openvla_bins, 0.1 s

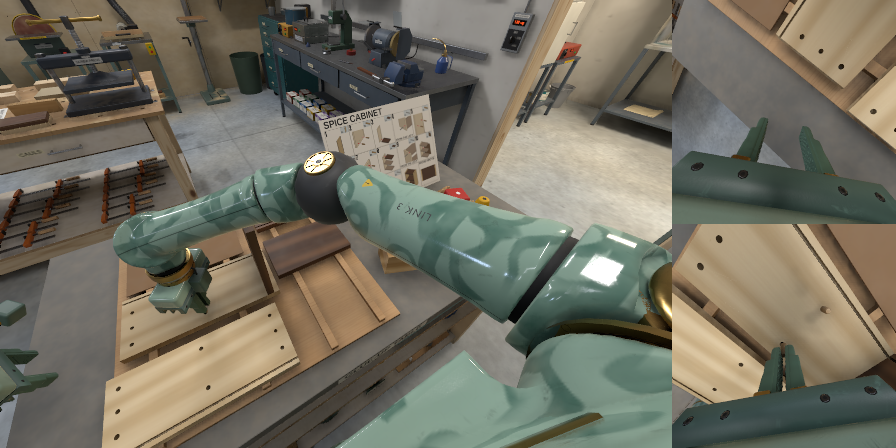R -280 169 538, 0 71 71, 3 -71 71, 6. L -504 242 431, -17 42 89, 78 61 -14, 45. Base. Head -30 45. Camera 1429, 0 -71 -71

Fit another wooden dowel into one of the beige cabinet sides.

127 128 128 128 128 128 0 128 128 128 128 128 128 104 128 128 128 128 128
